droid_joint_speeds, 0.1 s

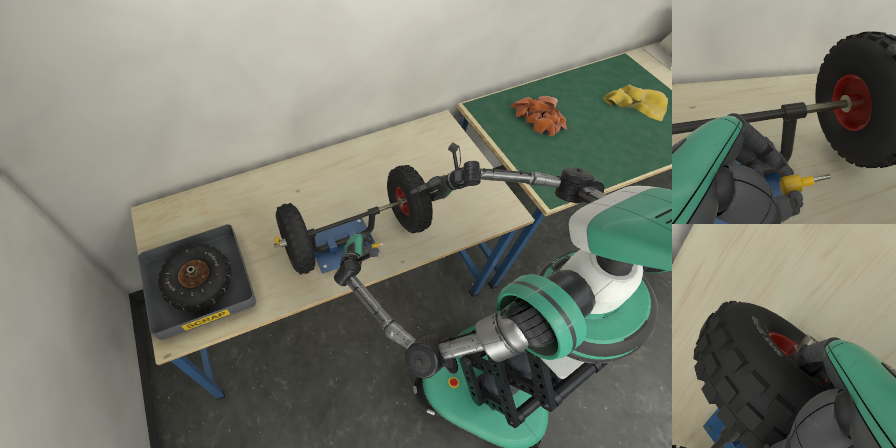R joints 63 21 -67 86 46 -64 155, 600 58 244, 40 82 -41, 31 -54 -78, 76, tips 14 2 125, 20 94 125, 4 91 126, -13 95 121, -28 95 107. L joints 21 42 -7 76 95 -64 -17, 533 291 178, -6 -68 -73, -96 23 -14, 5, tips 15 -32 124, 16 -59 126, 6 -45 63, -10 -43 55, -22 -42 50. Torso joints 348. Base. Camera -38 780 1462, 47 -28 -84, -55 -84 -2

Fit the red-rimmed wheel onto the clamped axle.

[0.01, -0.03, 0.00, -0.04, 0.00, 0.01, -0.01, 0.37, 0.013, 0.001, 0.002, 0.000, 0.000, 0.000, -0.014, -0.001, 0.002, -0.006, -0.018, 0.003, -0.010, -0.011, 0.000, 0.00, 0.00, 0.00, 0.00, 0.00, 0.00, 0.00, 1.00, 0.000, 0.000, 0.000, 0.000, 0.000, 0.000, 0.000, 0.000, 0.000, 0.000, 0.000, 0.000, 0.000, 0.000, 0.000, 0.000, 0.000, 0.000, 0.00]
